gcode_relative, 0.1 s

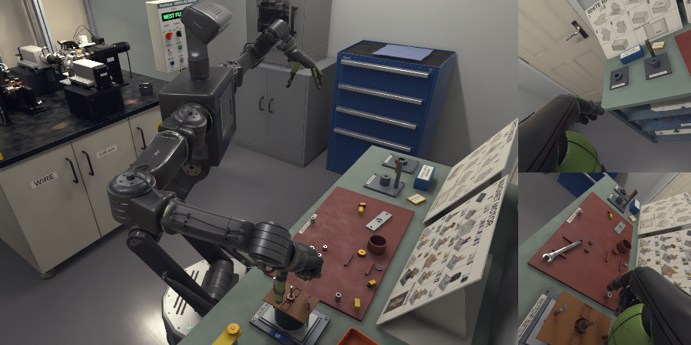R 362 -523 137, 2 -2 -100, 52 85 -1, 67, tips 15 -9 124, 15 102 125, 6 44 75, -10 40 66, -21 39 59. L 333 301 306, 0 0 -100, -100 0 0, 96, tips 15 12 123, 21 -106 124, 4 -106 125, -13 -107 122, -28 -104 102. Base. Camera 376 -1083 775, -13 84 -53, 99 15 -1

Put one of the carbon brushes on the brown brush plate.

T1 G91 G1 X8.5 Y5.3 Z4.1 A-0.3 B-0.4 C-5.1 S48.3
T1 M100 (thumb) 0.1 3.6 -0.4
T1 M100 (index) 0.1 -4.0 -0.3
